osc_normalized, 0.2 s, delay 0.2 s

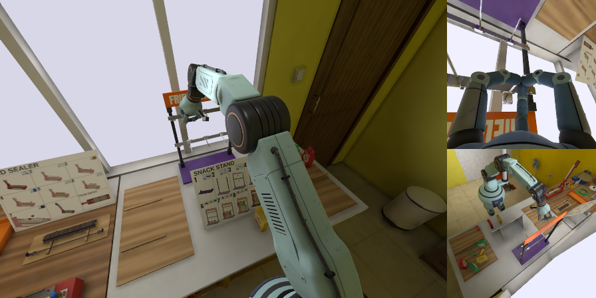R 731 110 1172, 39 25 -89, -3 97 26, 1, tips 0 -10 132, 7 5 131, -5 4 132. Base. Camera 47 180 1578, 70 -26 -66, -35 -94 0

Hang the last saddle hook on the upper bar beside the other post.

[0.003, 0.000, -0.011, 0.007, -0.009, 0.001, 1.00, 0.000, 0.000, 0.000, 0.000, 0.000, 0.000, 0.000, 0.000, 0.000, 0.000, 0.000, 0.000]
